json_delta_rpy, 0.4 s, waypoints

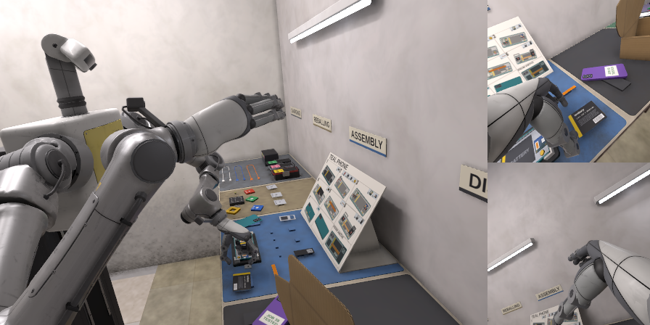R 508 -223 552, 36 90 -24, 88 -24 41, 104, tips 9 -10 133, 25 112 135, 7 113 135, -11 113 131. L 426 30 55, -5 -24 -97, -99 16 1, 35, tips 14 -15 125, 16 -86 127, 7 -47 80, -11 -44 71. Base. Camera 512 -777 628, -4 96 -28, 99 0 -13

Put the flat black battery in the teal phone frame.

{"right": {"position": {"x": -0.2, "y": -0.5, "z": 0.1}, "rotation": {"roll": 0.1, "pitch": 0.0, "yaw": 0.0}}, "left": {"position": {"x": 0.1, "y": -31.6, "z": -23.7}, "rotation": {"roll": -0.7, "pitch": -0.5, "yaw": 10.2}, "thumb": {"thumb_x": 0.3, "thumb_y": -0.1, "thumb_z": -0.3}, "index": {"index_x": 0.1, "index_y": 0.6, "index_z": -0.4}, "middle": {"middle_x": 0.0, "middle_y": -0.1, "middle_z": -0.6}, "ring": {"ring_x": 0.0, "ring_y": 0.0, "ring_z": 0.1}}, "base": {"forward": 0.0, "left": -0.1, "turn_left": 0.0}}
